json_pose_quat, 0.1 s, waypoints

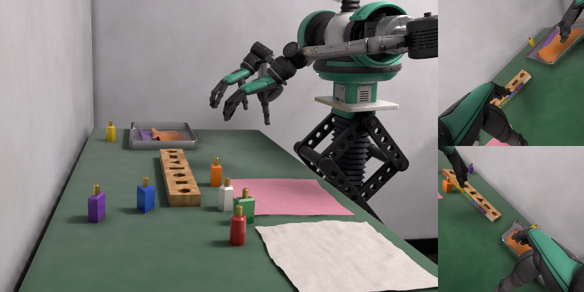R 435 -10 152, 7 4 -100, 98 21 7, 96, tips 15 -12 123, 21 106 124, 4 107 126, -12 107 122, -28 104 102. L 444 249 155, 8 -2 -100, -97 21 -9, 96, tips 15 12 123, 21 -101 126, 4 -106 125, -12 -106 122, -28 -104 102. Base. Camera 767 1414 370, -20 -95 -24, -98 19 5
{"right": {"position": [0.435, -0.010, 0.152], "rotation": [0.012, 0.629, 0.777, 0.037], "gripper": 0.096, "thumb": [0.015, -0.012, 0.123], "index": [0.021, 0.106, 0.124], "middle": [0.004, 0.107, 0.126], "ring": [-0.012, 0.107, 0.122], "little": [-0.028, 0.104, 0.102]}, "left": {"position": [0.444, 0.249, 0.155], "rotation": [0.027, -0.626, 0.779, -0.034], "gripper": 0.096, "thumb": [0.015, 0.012, 0.123], "index": [0.021, -0.101, 0.126], "middle": [0.004, -0.106, 0.125], "ring": [-0.012, -0.106, 0.122], "little": [-0.028, -0.104, 0.102]}, "base": [0.000, 0.000, 0.000]}

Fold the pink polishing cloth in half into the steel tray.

{"right": {"position": [0.435, -0.006, 0.152], "rotation": [0.012, 0.625, 0.779, 0.034], "ring": [-0.013, 0.107, 0.121], "little": [-0.028, 0.105, 0.102]}, "left": {"position": [0.445, 0.253, 0.153], "rotation": [0.025, -0.626, 0.779, -0.036], "index": [0.021, -0.106, 0.124], "middle": [0.004, -0.107, 0.125]}, "base": [-0.001, 0.066, -0.002]}
